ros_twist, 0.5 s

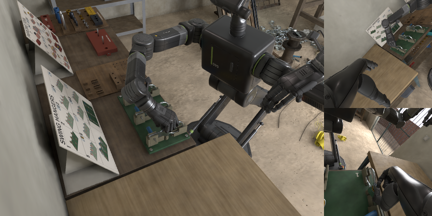R 521 65 63, -5 7 -100, -56 82 8, 2, tips 18 34 106, 19 57 108, 6 44 71, -10 40 63, -21 39 57. L 326 367 311, 0 0 -100, -87 49 0, 96, tips 15 12 123, 21 -106 124, 4 -106 125, -13 -107 122, -28 -104 102. Base. Camera 999 546 861, -48 -52 -71, -75 67 2

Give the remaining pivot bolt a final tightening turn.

right_twist: {linear: {x: 0.004, y: 0.003, z: -0.005}, angular: {x: 0.00, y: 0.00, z: 0.26}}
right_gripper: {position: 0.000}
right_thumb: {thumb_x: 0.000, thumb_y: 0.000, thumb_z: 0.000}
right_index: {index_x: 0.001, index_y: -0.002, index_z: -0.001}
right_middle: {middle_x: -0.001, middle_y: 0.000, middle_z: -0.009}
right_ring: {ring_x: -0.001, ring_y: 0.000, ring_z: -0.008}
right_little: {little_x: 0.000, little_y: 0.000, little_z: -0.005}
left_twist: {linear: {x: 0.000, y: 0.000, z: 0.000}, angular: {x: 0.00, y: 0.00, z: 0.00}}
left_gripper: {position: 0.096}
left_thumb: {thumb_x: 0.000, thumb_y: 0.000, thumb_z: 0.000}
left_index: {index_x: 0.000, index_y: 0.000, index_z: 0.000}
left_middle: {middle_x: 0.000, middle_y: 0.000, middle_z: 0.000}
left_ring: {ring_x: 0.000, ring_y: 0.000, ring_z: 0.000}
left_little: {little_x: 0.000, little_y: 0.000, little_z: 0.000}
cmd_vel: {linear: {x: 0.000, y: 0.000}, angular: {z: 0.000}}
